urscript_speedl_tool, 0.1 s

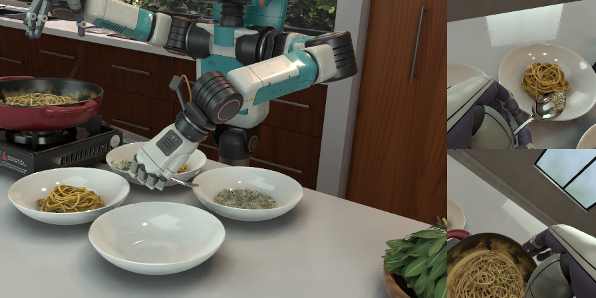R -363 183 1304, 0 100 0, -71 0 -71, 93, tips 15 -10 122, 21 103 119, 4 105 123, -13 105 119, -28 101 98. L -127 410 1025, -25 80 55, 67 -27 69, 0, tips 18 -32 104, 20 -49 107, 6 -30 90, -9 -33 100, -18 -32 71. Camera 490, 2 32 95, 100 -5 0

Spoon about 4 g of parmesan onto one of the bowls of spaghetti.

speedl(in_tool([0.000, 0.000, 0.000, 0.00, 0.00, 0.00]), a=5) # right
rq_move(0) # right
set_thumb([0.000, 0.000, 0.000]) # right
set_index([0.000, 0.000, 0.000]) # right
set_middle([0.000, 0.000, 0.000]) # right
set_ring([0.000, 0.000, 0.000]) # right
set_little([0.000, 0.000, 0.000]) # right
speedl(in_tool([0.132, -0.135, 0.043, 0.17, 0.02, -0.15]), a=5) # left
rq_move(255) # left
set_thumb([0.000, 0.000, 0.000]) # left
set_index([0.000, 0.000, 0.000]) # left
set_middle([0.000, 0.000, 0.000]) # left
set_ring([0.000, 0.000, 0.000]) # left
set_little([0.000, 0.000, 0.000]) # left
